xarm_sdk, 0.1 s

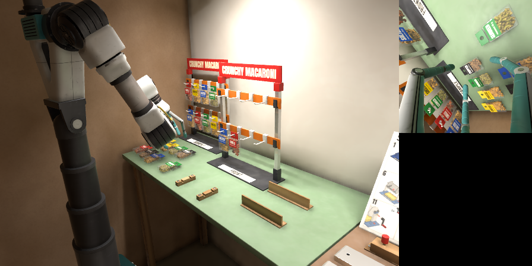R 485 -17 115, 40 -19 -90, -20 94 -28, 88, tips 0 -38 199, 66 38 199, -33 19 200. Base. Camera -374 -1014 572, 67 67 -32, 69 -72 -6
arm.set_servo_cartesian([484.7, -17.3, 115.3, -162.5, 19.8, -161.9])
arm.set_gripper_position(430)
arm.move_thumb(0.0, -37.9, 199.4)
arm.move_index(65.7, 37.8, 199.4)
arm.move_middle(-33.0, 19.1, 199.8)
base.move(0.0, 0.0, 0.0)

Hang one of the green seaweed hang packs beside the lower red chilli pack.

arm.set_servo_cartesian([523.1, 27.9, 97.8, -174.8, 5.8, -162.1])
arm.set_gripper_position(431)
arm.move_thumb(0.0, -38.3, 199.4)
arm.move_index(65.7, 37.9, 199.3)
arm.move_middle(-32.9, 19.0, 199.8)
base.move(0.1, 0.0, 0.0)
